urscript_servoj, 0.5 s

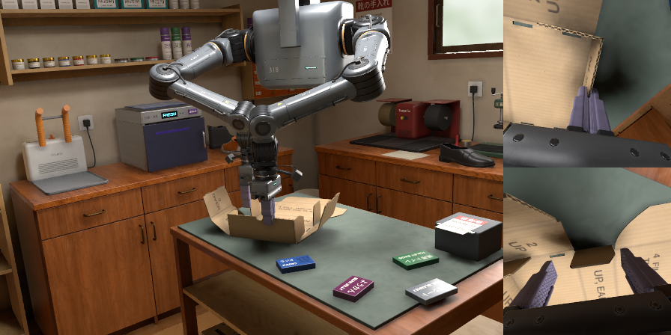R joints 75 21 -118 116 -65 -27 92, 281 -86 905, 1 0 -100, -100 -2 -1, 93. L joints 70 14 -99 79 -73 -16 65, 454 50 907, -1 0 -100, 100 1 -1, 3. Torso joints 719. Base. Camera 1622 619 1359, -86 -45 -22, -45 89 -7
servoj([1.3086, 0.3620, -2.0566, 2.0261, -1.1421, -0.4794, 1.6037]) # right
rq_move(2) # right
servoj([1.2174, 0.2511, -1.7257, 1.3865, -1.2674, -0.2796, 1.1284]) # left
rq_move(247) # left
set_torso([0.719])
set_base([0.000, 0.000, 0.0000])

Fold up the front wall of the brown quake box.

servoj([1.2544, 0.3552, -2.0911, 1.9504, -1.0726, -0.5122, 1.5231]) # right
servoj([1.2100, 0.2543, -1.7318, 1.3924, -1.2522, -0.3003, 1.1369]) # left
rq_move(255) # left
set_torso([0.717])
set_base([0.000, 0.000, -0.0002])
